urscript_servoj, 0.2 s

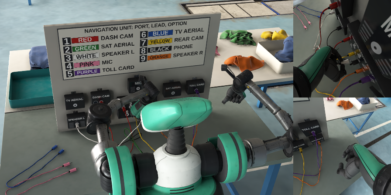R joints 142 92 -108 117 -99 91 -97, 457 -391 257, 12 40 -91, 62 -75 -25, 9, tips 18 30 106, 17 65 108, 7 43 74, -10 40 66, -22 39 59. L joints 107 7 -98 68 -102 90 -18, 618 -22 125, 35 -39 -85, 1 -91 42, 1, tips 17 -34 106, 19 -56 107, 7 -45 62, -10 -43 56, -22 -42 51. Torso joints 205. Base. Camera -828 367 1272, 79 -23 -57, -25 -97 3
servoj([2.4847, 1.6076, -1.8805, 2.0492, -1.7193, 1.5806, -1.6891]) # right
rq_move(230) # right
set_thumb([0.018, 0.030, 0.106]) # right
set_index([0.017, 0.065, 0.108]) # right
set_middle([0.007, 0.043, 0.074]) # right
set_ring([-0.010, 0.040, 0.066]) # right
set_little([-0.022, 0.039, 0.059]) # right
servoj([1.8645, 0.1189, -1.7175, 1.1911, -1.7719, 1.5719, -0.3101]) # left
rq_move(251) # left
set_thumb([0.017, -0.034, 0.106]) # left
set_index([0.019, -0.056, 0.107]) # left
set_middle([0.007, -0.045, 0.062]) # left
set_ring([-0.010, -0.043, 0.056]) # left
set_little([-0.022, -0.042, 0.051]) # left
set_torso([0.205])
set_base([0.000, 0.000, 0.0000])

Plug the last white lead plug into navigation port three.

rq_move(229) # right
set_middle([0.007, 0.044, 0.073]) # right
set_ring([-0.010, 0.040, 0.065]) # right
set_little([-0.021, 0.039, 0.060]) # right
servoj([1.8635, 0.1142, -1.7167, 1.1793, -1.7693, 1.5742, -0.3140]) # left
rq_move(255) # left
set_thumb([0.019, -0.044, 0.101]) # left
set_index([0.021, -0.047, 0.102]) # left
set_middle([0.007, -0.045, 0.063]) # left
set_base([0.000, 0.000, -0.0002])
